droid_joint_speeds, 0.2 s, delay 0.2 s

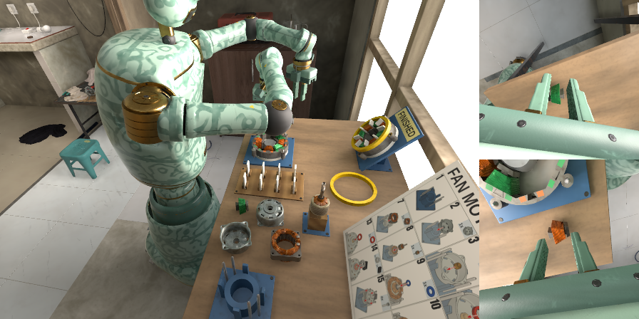R joints 91 -8 -81 90 -146 126 154, 403 113 78, 0 -1 -100, -97 22 0, 34. L joints 108 45 -94 101 127 -107 -45, 531 221 100, 0 0 -100, 71 -71 0, 24. Torso joints 222. Base. Camera 357 -752 593, -7 76 -64, 100 4 -7

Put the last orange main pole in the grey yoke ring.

[0.00, 0.00, 0.00, -0.01, 0.00, 0.00, -0.01, 0.69, 0.00, 0.00, 0.00, 0.00, 0.00, 0.00, 0.00, 0.78, 0.000, 0.000, 0.000, 0.00]
